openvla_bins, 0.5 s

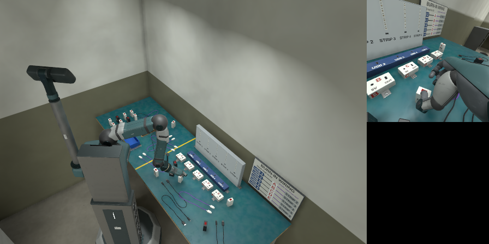R -18 380 1911, 25 39 89, 86 34 -39, 24, tips 16 19 107, 17 74 108, 6 43 74. Base. Camera 1617, 1 -76 -65

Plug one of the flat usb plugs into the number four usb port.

128 101 104 128 128 128 53 128 130 127 128 125 128 128 128 128 128 128 128
